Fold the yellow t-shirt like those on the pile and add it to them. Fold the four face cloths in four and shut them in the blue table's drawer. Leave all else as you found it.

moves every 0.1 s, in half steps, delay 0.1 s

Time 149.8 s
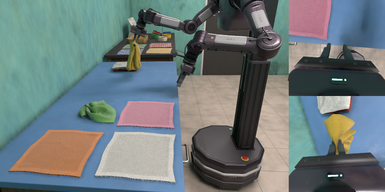C524 R477572645461592502592539495008e577543639 L543607528463593504511500599040e631548482

hold
hold
hold
R504498503
B504498500
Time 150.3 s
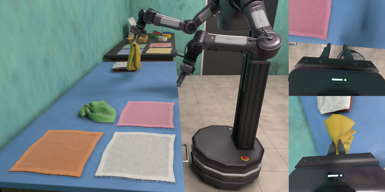C524 R477572645461592502592539495008e577543639 L543607528463593504511500599040e631548482

B512494500
B522490500
B530487500
B537483500
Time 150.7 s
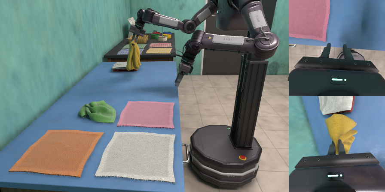C524 R472572648461592502592539495008e568543643 L537607532462593504511500599040e622548487

B542481501
B545479501
B547478500
B548478500
